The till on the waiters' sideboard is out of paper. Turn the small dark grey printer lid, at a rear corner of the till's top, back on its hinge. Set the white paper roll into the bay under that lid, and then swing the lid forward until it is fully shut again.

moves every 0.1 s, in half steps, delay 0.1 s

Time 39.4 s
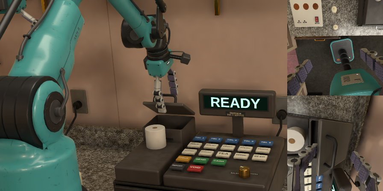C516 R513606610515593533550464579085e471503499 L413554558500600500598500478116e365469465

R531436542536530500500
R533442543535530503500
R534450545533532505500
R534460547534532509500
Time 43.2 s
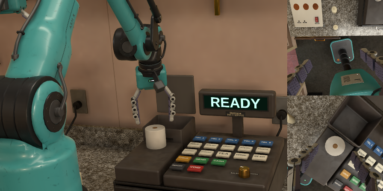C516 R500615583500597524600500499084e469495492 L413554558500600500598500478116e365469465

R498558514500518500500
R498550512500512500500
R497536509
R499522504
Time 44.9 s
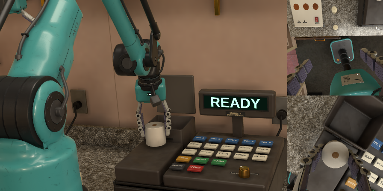C516 R500621586502597524600500492059e469497494 L414554559500600500598500478116e365469465

R521422541502462500500
R533450570502458498500
R545478594500454500500
R551496605500454500500
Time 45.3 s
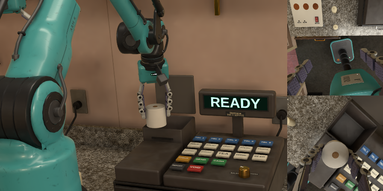C516 R502610591498597524600500508059e470497493 L413554558500600500598500478116e365469465

R548502596502458500500
R539502577502468500500
R524500547504480497500
hold
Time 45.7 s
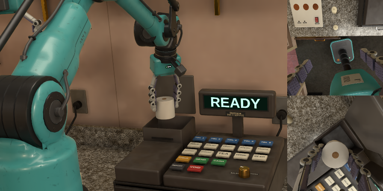C516 R511611608492597522595501532059e476512503 L414554559500600500598500478116e365469465

hold
R498496500502498500500
hold
hold
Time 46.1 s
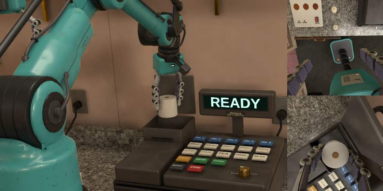C516 R512611610492597523594499535059e477513504 L413554558500600500598500478116e365469465

hold
R498526498
R498556498
R498586498
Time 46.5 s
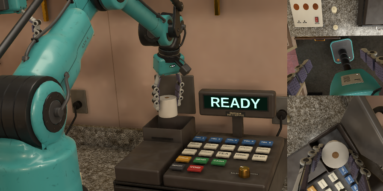C516 R512613610492597523594500535059e477515505 L413554558500600500598500478116e365469465

R500598500
R500594500
R500584498498500500500
R497564496
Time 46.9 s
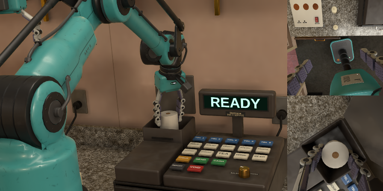C516 R512628610492597523594500535059e479524508 L414554559500600500598500478116e365469465

R497546496
R497526496
hold
hold
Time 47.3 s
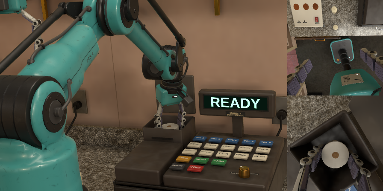C516 R512636610491597522594500535059e479528510 L414554558500600500598500478116e365469465

hold
R498498498500500500513
hold
hold
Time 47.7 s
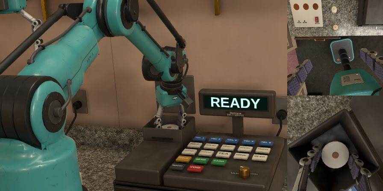C516 R512636610491597522594500535072e479528510 L413554558500600500598500478116e365469465

hold
R498490498
R499462496502498498500
R499430496503496495500
R501406496506488487500
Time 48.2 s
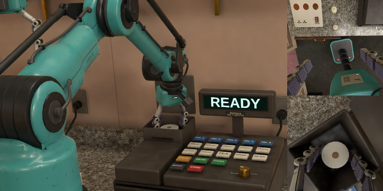C516 R512634610492597522593500536072e479525509 L414554558500600500598500478116e365469465

R503394495510478476500
R508392497513470470500
R514390498517466465460
R522392500517464465460
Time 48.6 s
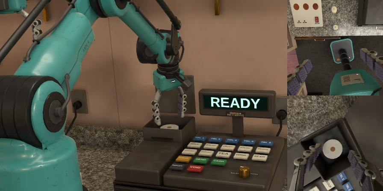C516 R513618610500596527588487546072e475512504 L413554558500600500598500478116e365469465

R527392504516464463460
R533394505516464463500
R537396506516466463460
R542396510518466463465
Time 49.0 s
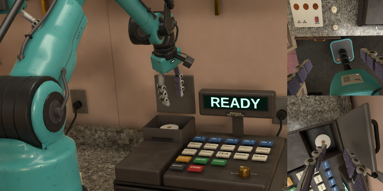C516 R517602611512592536573467560024e472501497 L413554558500600500598500478116e365469465

R545400513518466463500
R550416524518464463500
R555436540517466465500
R556474558517466465500
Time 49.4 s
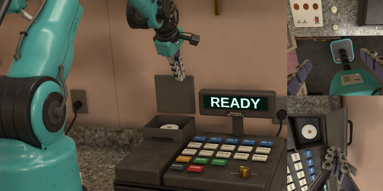C516 R525588613522585548553448568000e472496492 L413554558500600500598500478116e365469465

R551510569515470469500
R544540574511478478500
R537554565506488487500
R518546534
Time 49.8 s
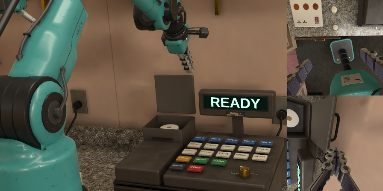C516 R533590624526578557533437570000e476505498 L414554558500600500598500478116e365469465

R499528494500500498500
R475508445498500500500
R457500408494500503500
R445510383485500506500
